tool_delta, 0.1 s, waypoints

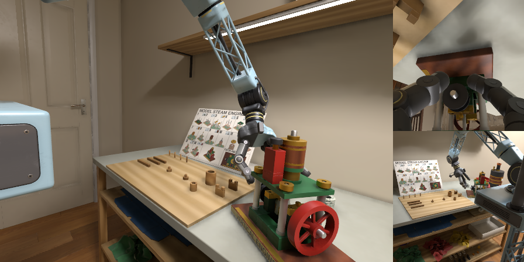R 196 210 546, -1 86 -52, 100 -1 -4, 23, tips 0 -25 176, 30 124 157, 0 22 178, -30 125 157. Camera 1096, 1 15 99, 100 -5 0

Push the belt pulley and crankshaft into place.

R482487515482475476498t500501500i500501500m500500501r500499500
